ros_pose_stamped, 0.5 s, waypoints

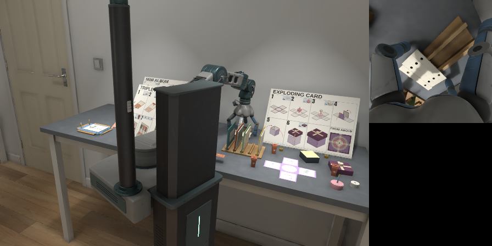R 64 -680 23, 0 0 -100, -92 -39 0, 126, tips 0 -72 158, 124 0 138, 0 73 158, -124 0 138. Base. Camera -678 553 557, 66 -68 -33, -71 -70 3
pose: {position: {x: 0.0642, y: -0.6803, z: 0.0234}, orientation: {x: 0.834, y: -0.552, z: -0.001, w: 0.000}}
gripper: {position: 0.1256}
thumb: {thumb_x: 0.0000, thumb_y: -0.0720, thumb_z: 0.1575}
index: {index_x: 0.1238, index_y: 0.0000, index_z: 0.1383}
middle: {middle_x: 0.0000, middle_y: 0.0726, middle_z: 0.1577}
ring: {ring_x: -0.1243, ring_y: 0.0000, ring_z: 0.1379}
base: {forward: 0.0000, left: 0.0000, turn_left: 0.000}

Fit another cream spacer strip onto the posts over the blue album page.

pose: {position: {x: 0.0642, y: -0.6805, z: 0.0237}, orientation: {x: 0.835, y: -0.550, z: -0.001, w: 0.001}}
gripper: {position: 0.1053}
thumb: {thumb_x: 0.0000, thumb_y: -0.0608, thumb_z: 0.1576}
index: {index_x: 0.1224, index_y: 0.0000, index_z: 0.1398}
middle: {middle_x: 0.0000, middle_y: 0.0624, middle_z: 0.1577}
ring: {ring_x: -0.1223, ring_y: 0.0000, ring_z: 0.1399}
